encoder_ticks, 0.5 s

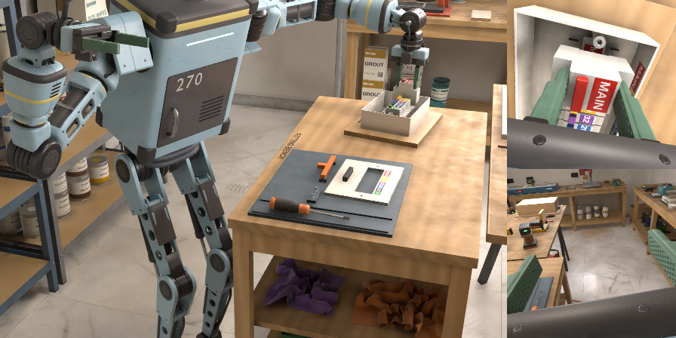R joints 34 54 52 129 -88 79 -6, 372 -435 1333, 91 40 -7, 41 -90 15, 110. L joints 83 92 -70 80 -88 85 93, 353 677 981, 1 -1 -100, 97 25 0, 44. Torso joints 472. Base. Camera 1457 -1217 1678, -62 65 -43, 73 69 -1
2438,2663,2645,3511,1043,2951,1980,110,2995,3095,1246,2958,1048,3014,3103,44,472,0,0,2048

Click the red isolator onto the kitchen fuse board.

2438,2663,2645,3511,1043,2951,1980,110,2959,3085,1219,2953,1055,2949,3107,34,472,0,0,2048
